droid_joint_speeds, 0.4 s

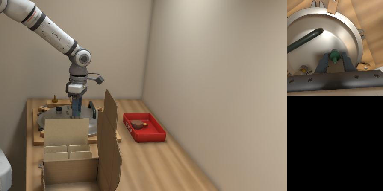R joints 1 4 123 -1 53 -139, 442 -7 92, -1 -1 -100, -66 -75 1, 35. Torso joints 345. Camera -118 -1182 615, 57 76 -31, 82 -57 11

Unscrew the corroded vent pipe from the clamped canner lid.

[-0.01, 0.00, 0.00, -0.01, 0.00, 2.01, 0.69, 0.000]
